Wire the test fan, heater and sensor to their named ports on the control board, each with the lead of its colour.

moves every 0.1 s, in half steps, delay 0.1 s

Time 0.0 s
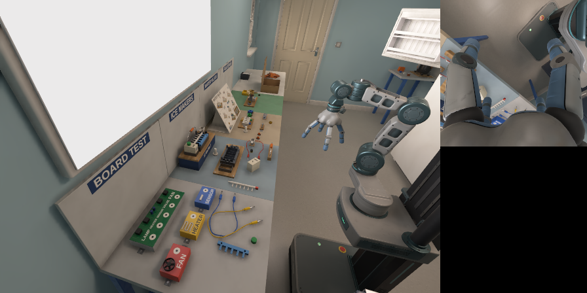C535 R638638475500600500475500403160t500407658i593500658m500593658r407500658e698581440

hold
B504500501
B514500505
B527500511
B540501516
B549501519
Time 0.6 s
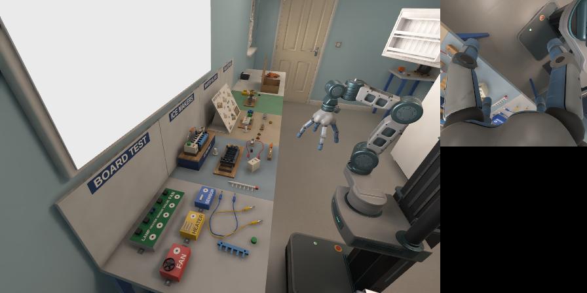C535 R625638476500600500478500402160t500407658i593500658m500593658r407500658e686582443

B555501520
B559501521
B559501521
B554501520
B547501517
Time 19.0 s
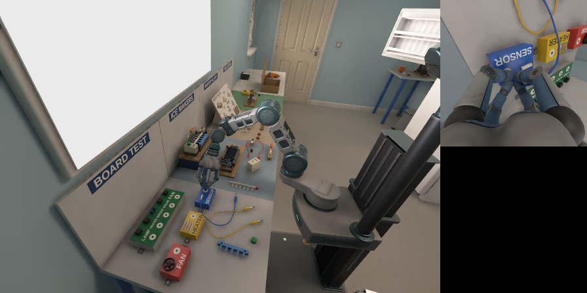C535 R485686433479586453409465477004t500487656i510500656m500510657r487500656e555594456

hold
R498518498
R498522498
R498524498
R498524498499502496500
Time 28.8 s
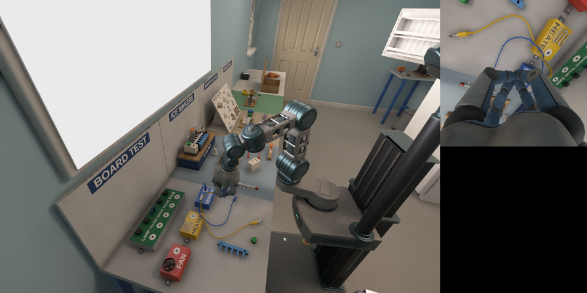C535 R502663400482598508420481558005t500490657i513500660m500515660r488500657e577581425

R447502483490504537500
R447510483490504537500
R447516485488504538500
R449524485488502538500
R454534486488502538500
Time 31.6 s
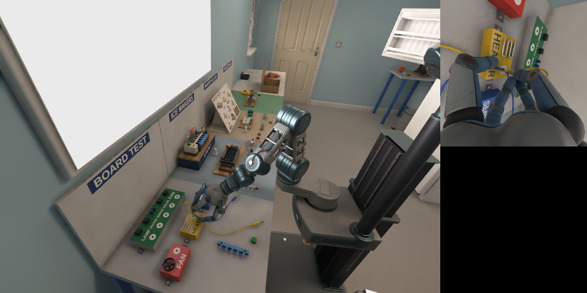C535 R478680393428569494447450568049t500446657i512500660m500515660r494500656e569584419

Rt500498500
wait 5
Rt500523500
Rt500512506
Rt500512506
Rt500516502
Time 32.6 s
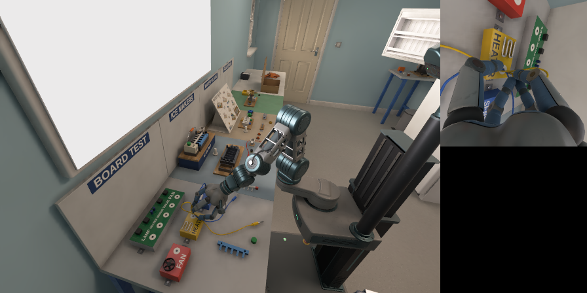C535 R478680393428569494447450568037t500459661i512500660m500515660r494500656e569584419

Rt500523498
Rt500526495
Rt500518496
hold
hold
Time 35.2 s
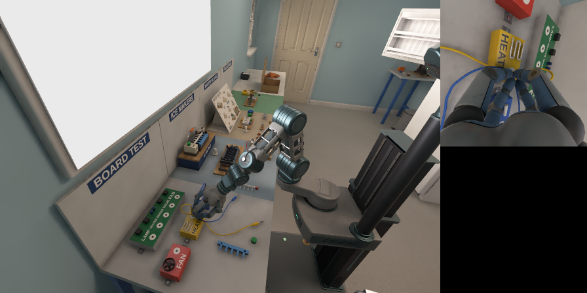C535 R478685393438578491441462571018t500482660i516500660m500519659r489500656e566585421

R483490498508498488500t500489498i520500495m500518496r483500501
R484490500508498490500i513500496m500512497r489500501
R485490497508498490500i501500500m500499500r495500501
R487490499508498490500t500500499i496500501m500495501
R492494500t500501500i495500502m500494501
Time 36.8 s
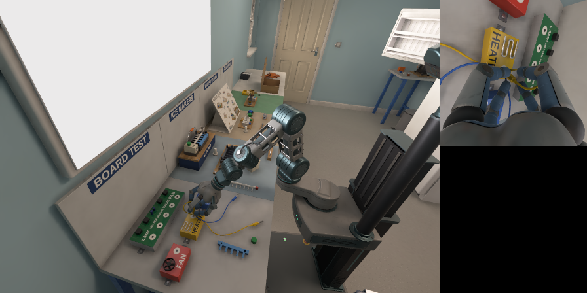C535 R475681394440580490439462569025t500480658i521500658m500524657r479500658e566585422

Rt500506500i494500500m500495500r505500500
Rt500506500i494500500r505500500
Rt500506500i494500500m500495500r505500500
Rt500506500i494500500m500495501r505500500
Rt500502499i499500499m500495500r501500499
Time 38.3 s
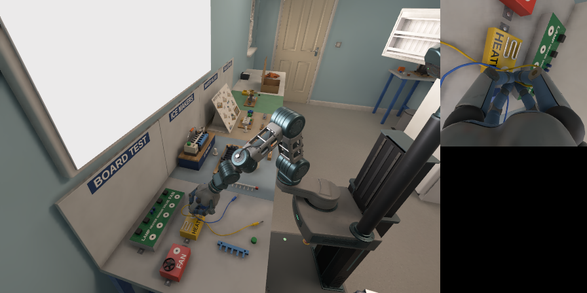C535 R475682392445583498436459565003t500493655i510500657m500515657r490500656e563586417

R496530501
R496530501
R496530501
hold
hold
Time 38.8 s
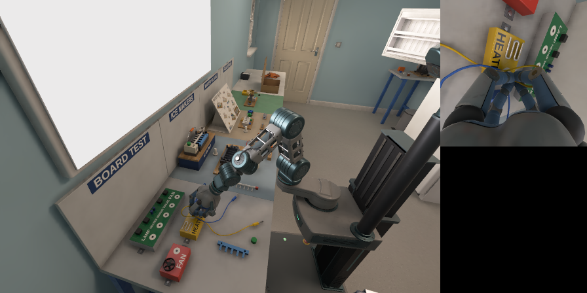C535 R475684392444583498437458565003t500493655i510500656m500515657r490500656e562586416

R496532501
R496538501
R494534501
R494528499
R494530499
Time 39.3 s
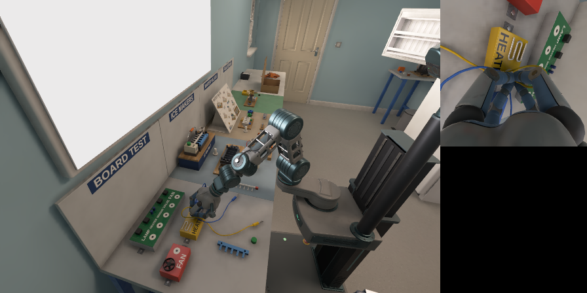C535 R475687392444583498437458565003t500493655i510500656m500515657r490500656e561587416

R494528499501500496500
R494518499
R494508499
R494504499
R494502499
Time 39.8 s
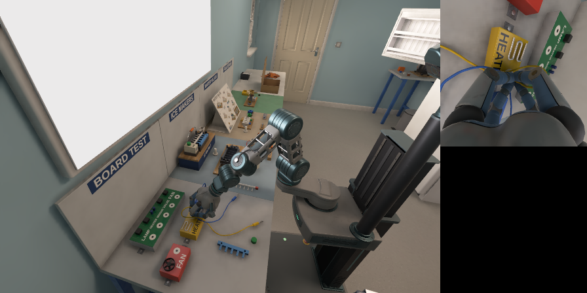C535 R475686392445584499436459565003t500493655i510500656m500515657r490500656e561587416

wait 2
Rt500527478i457500459m500456460r542500461
R494500499t500512491i475500481m500473481r523500482
Rt500491500i502500497m500498496r497500498
R496496499t500483503i513500501m500508500r486500502
R506484499t500482504i514500501m500510501r485500503
R522470499t500489503i512500502r485500504
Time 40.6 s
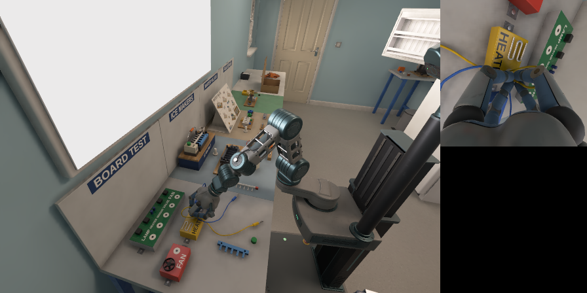C535 R474686393445584499436459565012t500486655i514500655m500517656r486500655e561587416

R536462498t500497501i505500501m500504501r495500502
R543462498503500493500t500501500i500500501
R549468497507498476500i499500500m500499500r502500499e524492515
R552478496511496459500r502500499
R556488493513494450500
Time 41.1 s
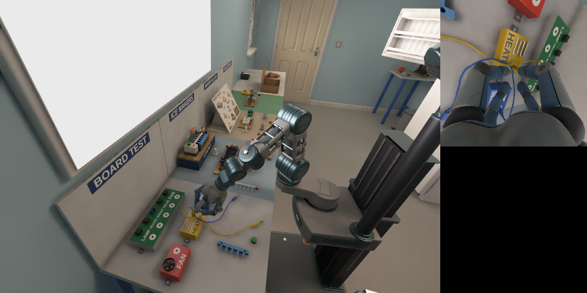C535 R484677392451587500433462564029t500476657i524500658m500524657r475500658e570583420

R557498489514494445500
R557504489514494445500
R557510491512494444500
R557514491510494444500
R557514491510492444500
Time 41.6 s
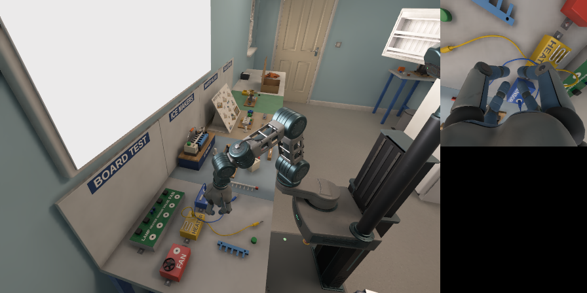C535 R501677390496599510418491557028t500476657i524500657m500523657r476500657e563585414

R557516491510494444500
R557518489510494444500
R557520491508494445500
R556522493508494445500
R552526496506496445500
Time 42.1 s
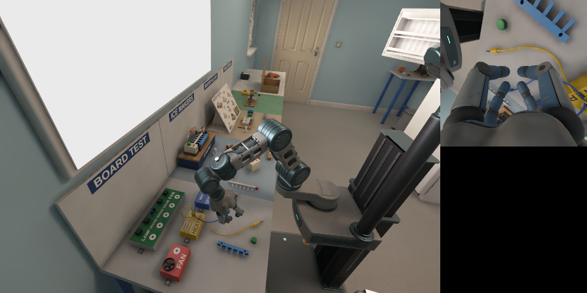C535 R518681388543588519420528552028t500476657i524500657m500523657r476500657e548593404

R551532499505496448500
R541534501504498462500
R528530504502498481500
R513518505501500494500
hold
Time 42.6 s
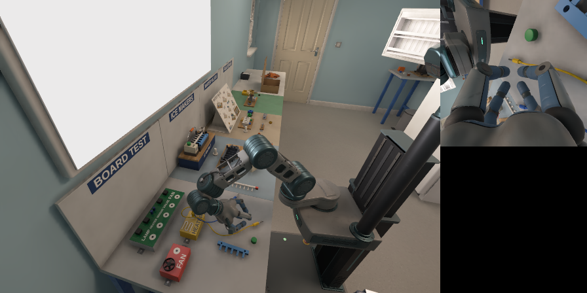C535 R530688388572565525434554552028t500476657i524500657m500523657r476500657e536603393

hold
hold
hold
R498464509490498509500
R492430520479496517500
R483414543473498527500
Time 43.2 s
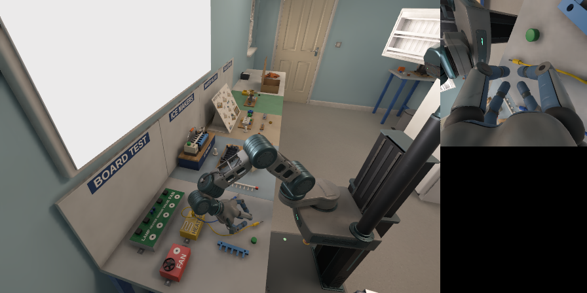C535 R530684389569569522431554548028t500476657i524500657m500523657r476500657e542596397

R473418560475502532500
R462440576479504535500
R458468585488502536500
R465496572496494526500e531492583
R476514548504486516500e515506548
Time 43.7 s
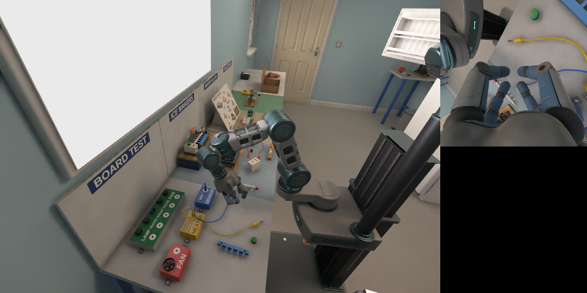C535 R521669407545589508417539540028t500476657i524500657m500523657r476500657e557586420

R482522531509482510500e505516523
R484528530510480510500e498520502
R486536528511470504500e483524469
R488544519514460497500
R490548510517456492500
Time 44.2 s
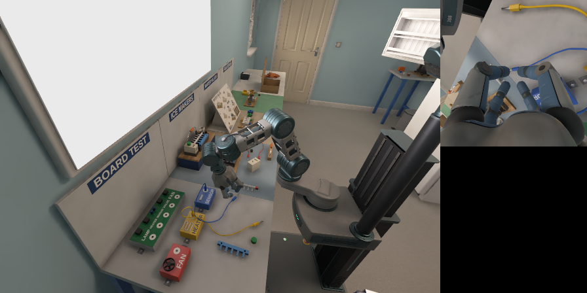C535 R516676416535591522407530523028t500476657i524500657m500523657r476500657e554592418

R496546509516456488500
R499538506512466489500
R500530502508478490500
R500516500
hold
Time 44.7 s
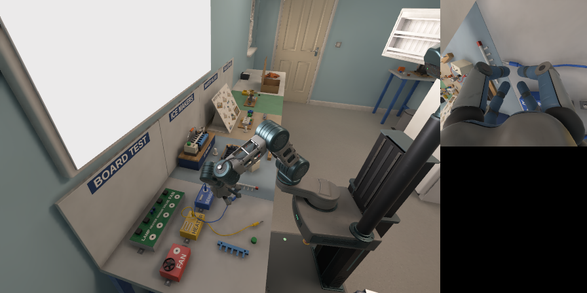C535 R515686419534585540407538498028t500476657i524500657m500523657r476500657e548596408

hold
R500502500
hold
R500500500
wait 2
R511514512509500494500
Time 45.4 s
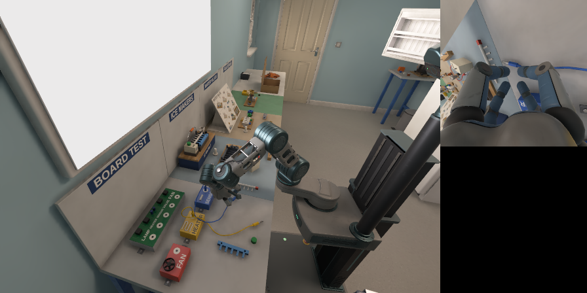C535 R514686419534585541407538498028t500476657i524500657m500523657r476500657e548596408

R523530521517500486500
R526538523521500483500
R523536521519502483500
R519532518514502489500
R511528514509500494500
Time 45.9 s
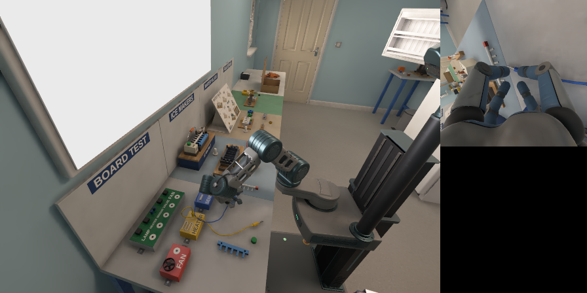C535 R520693424543574551412547505028t500476657i524500657m500523657r476500657e541603401

R509522510505500497500
R508516506
R505508503
hold
hold
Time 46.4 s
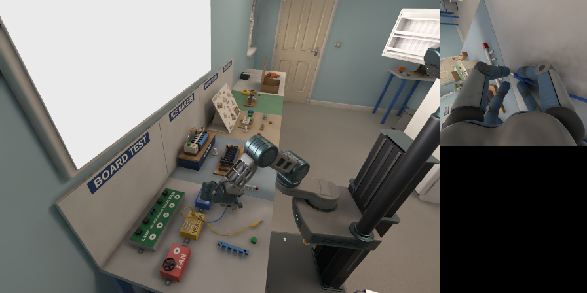C535 R522698426546570554414550507027t500476657i523500657m500523657r476500657e539606400

hold
Ri501500501m500501501
hold
Rm500502501
hold
hold
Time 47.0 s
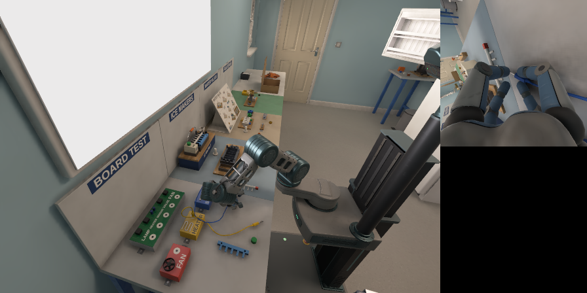C535 R522698426545571554414550507027t500476657i523500657m500523658r476500657e539606400

R498504502t500502500i499500501m500499500r502500500
R498506502t500505500i495500500m500495500r505500500
R500508502t500505500
Rt500505500i496500500m500496500r505500500
R500506500t500505500i496500500m500496500r505500500
Rt500505500i496500500m500496500r505500500
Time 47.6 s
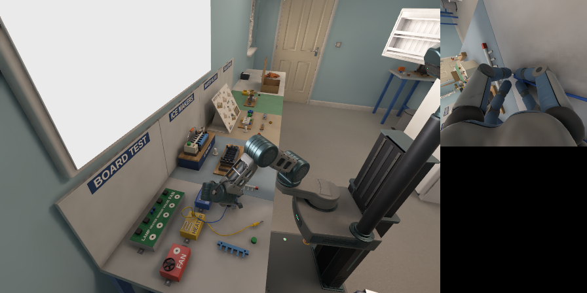C535 R522698426545571554414550507018t500482657i518500657m500518657r481500657e539607400

Rt500505500i495500500m500495500r505500500
Rt500505500i495500500m500495500r505500500
Rt500505500i494500499m500494499r505500500
Rt500505500i493500499m500493499r505500500
Rt500506500i492500499m500492499r506500500
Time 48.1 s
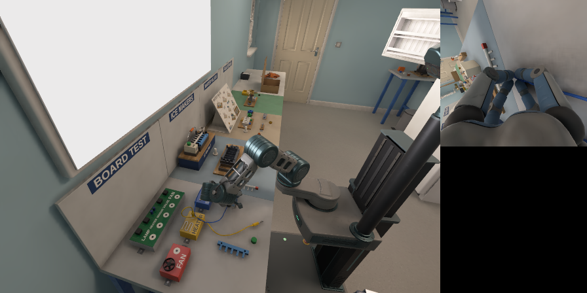C535 R522698426545571554413550507009t500489658i517500659m500517659r487500658e539607400

Rt500505499i491500498m500491498r507500499
R503506505i490500498m500490498
R503504505i489500497m500489497r506500498
R503502505t500507497i489500495m500489495r509500496
R501500504t500507496i488500494m500488494r509500495
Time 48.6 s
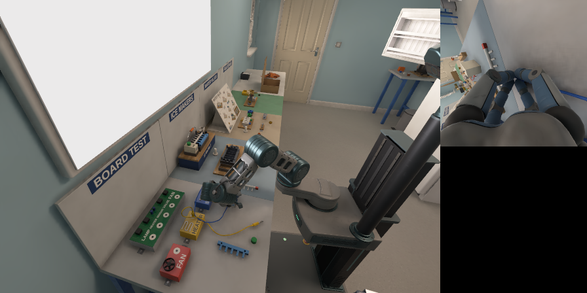C535 R522698426545571554413550507007t500491659i516500661m500517661r489500660e539606400

R501498504t500506497
R500494502
R500488500t500505497
R500480500t500506497
R502472500r508500496
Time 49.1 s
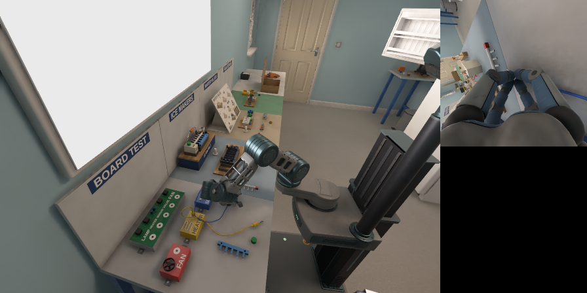C535 R522696426545571554414550507004t500491659i514500660m500514659r489500659e540605400

R502468500
R500478500t500505497r507500496
hold
hold
Rr507500496
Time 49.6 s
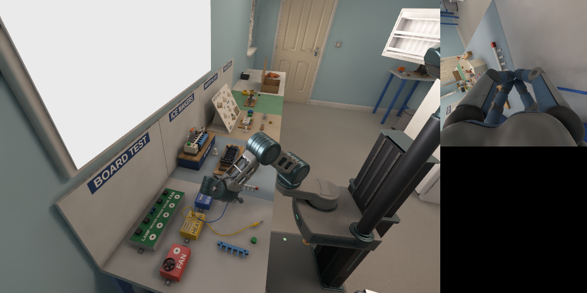C535 R522691426545571554414550507004t500491658i514500660m500514659r489500659e541603399

R500496500498500500500t500504497r506500496
R496472499492500508500
R489448498485500516500
R480434494480502521500
R467434489475502524500t500504498r506500497
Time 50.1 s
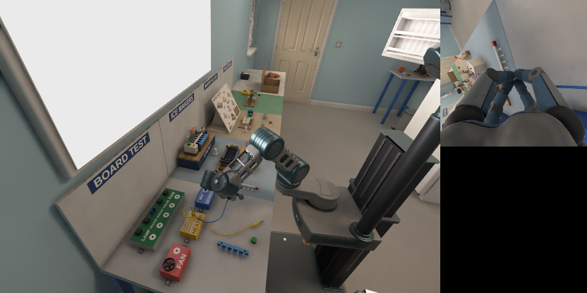C535 R520683426540578548410543504004t500491658i514500660m500514659r489500658e548595406

R455440484473502525500r505500497
R449446483473502525500t500503498
R442454480473502527500
R438458479473502527500e527490557
R434462480471502527500r505500497
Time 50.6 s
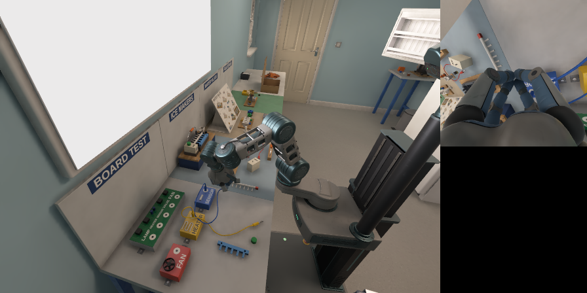C535 R508670421522593528403523498004t500491657i514500660m500514659r489500658e556589415

R432468479471502525500
R431474477471502525500r504500497
R429478475471502527500
R429484475469502527500
R429488475469502527500r505500498
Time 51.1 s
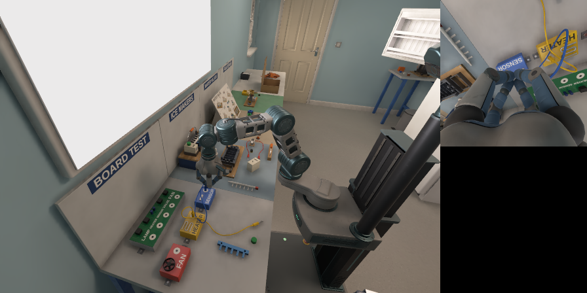C535 R489662414499600504400499497004t500491657i514500660m500514659r488500657e559589429

R427494476467502526500
R427498476467502526500
R427504476467502526500
R428510473469502526500
R428518473469502526500
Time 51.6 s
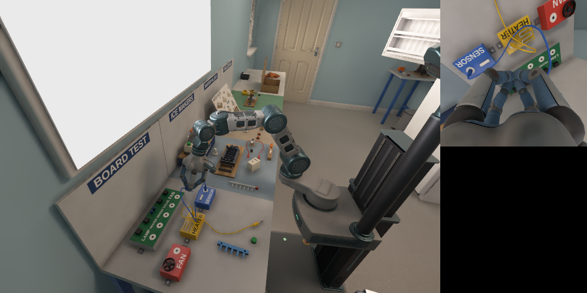C535 R467660406473593475404473503004t500491657i514500660m500514659r488500657e553593437

R429524475469502526500
R434536478469502526500
R442546480469502526500
R456554485472502523500
R471556490476502520500
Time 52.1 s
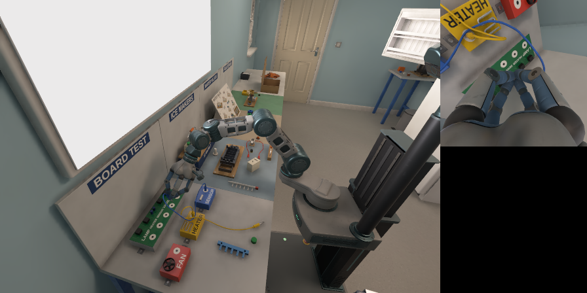C535 R449668399454575453412455514004t500491657i514500660m500514659r488500657e545601442

R485552495484502512500
R493544497491500506500
R498536498497500503500
R498528500e495516503
R500516500e497512503
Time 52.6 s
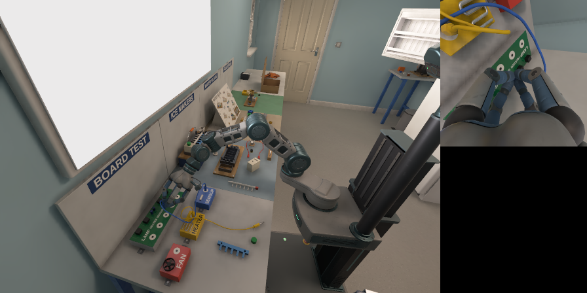C535 R446679398448566446416450519004t500491657i514500660m500514659r488500657e542606444

hold
hold
hold
hold
hold
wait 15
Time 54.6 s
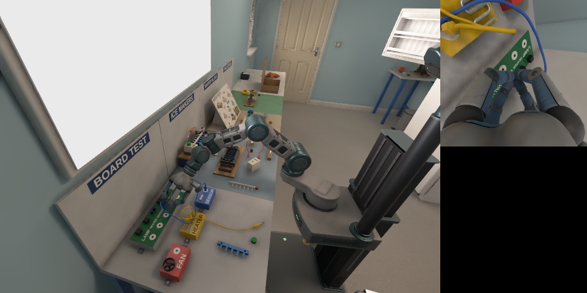C535 R446680398448566446416450519004t500491657i514500660m500514659r488500657e542607444

hold
hold
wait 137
R500504498
R499508496498500500500
R499508496
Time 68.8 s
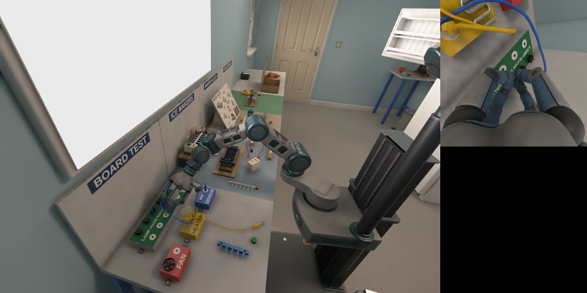C535 R446681398448566446416450519004t500491657i514500660m500514659r488500657e541607444

R500508500
R500510500
R500512500
R500514500
R500514500
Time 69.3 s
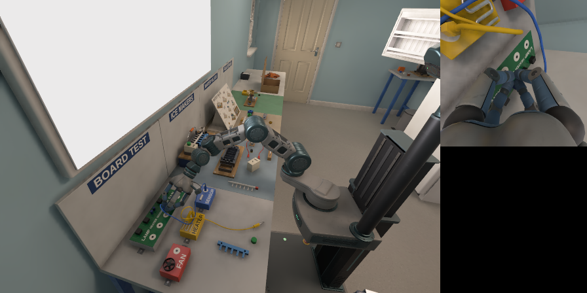C535 R445684397448566446416450520004t500491657i514500660m500514659r488500657e540609444

R500514500
R500512500
R500508502500500498500
R500508500
hold
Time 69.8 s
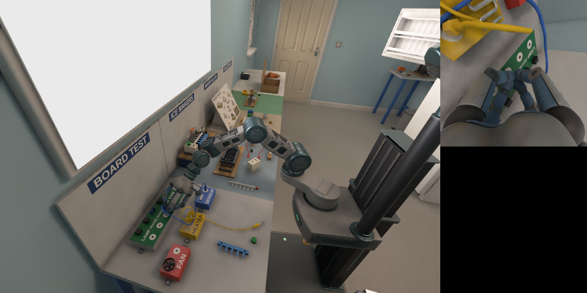C535 R446686398448565445416450520004t500491657i514500660m500514659r488500657e540610444

hold
R500504498503500497500t500500499i493500496m500493496r502500498
R500502498506500492500t500490501i502500498m500502498r492500500
R500498498511500487500t500480500i511500498m500511498r481500500
R497496497515500484500t500478500i514500498m500514498r479500500
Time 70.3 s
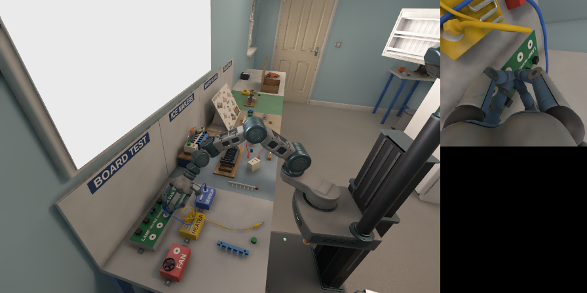C535 R446686398450569447414452519011t500485657i515500658m500515658r485500657e539609442

R494490493518500488500t500486500i515500499m500514499r485500500
R492486492516500490500t500495500i508500500m500508500r494500500
R491484490514500491500m500503500r499500500
R490484490512500491500t500502500r502500500
R489486488512500491500
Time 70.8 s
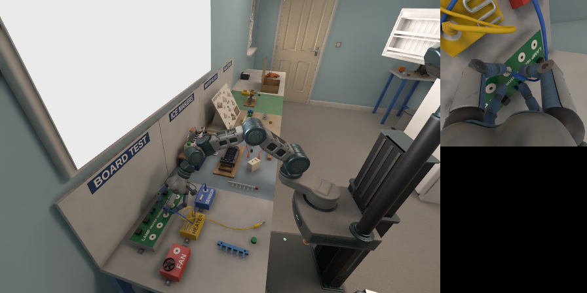C535 R444684396457579457410459513042t500468657i529500657m500529657r467500657e537608437

R491486490513500493500i499500500r502500500
R494492493509500496500t500501500
Rt500501500r501500500
R500500502r501500500
hold
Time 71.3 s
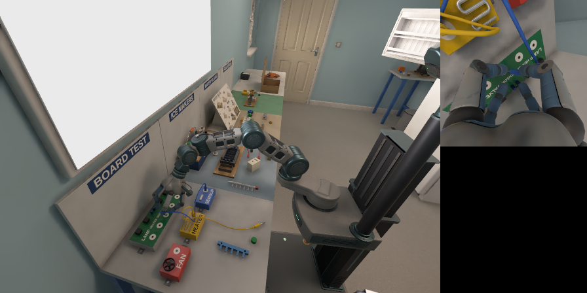C535 R443681395462585463408463509039t500470657i528500657m500529657r470500657e535609432

Rr501500500
Rt500501500r501500500
R500500500502498500500
R498498500511488502500
R498498498519478502500
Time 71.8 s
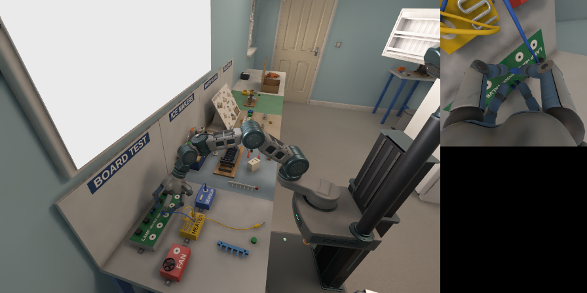C535 R443681395462585464408462507038t500471657i528500657m500529657r471500657e535609432

R498498498523474503500
R497496497523472503500
R497496497523472503500
R497498495525472502500
R495500495525472502500
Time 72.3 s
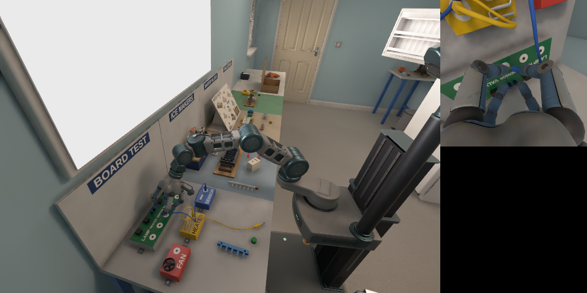C535 R442680394467590473410461479038t500472657i528500657m500529657r471500657e532611427

R494498493523472503500
R494498493524472505500
R496500493526472504500
R496500491525472502500
R496500491523476503500
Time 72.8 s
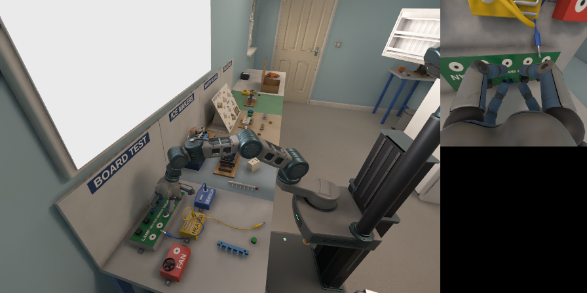C535 R441680393470595487423468445038t500472657i528500657m500529657r471500657e530614418

R497500497515486503500
hold
hold
R500500498500500500500
hold
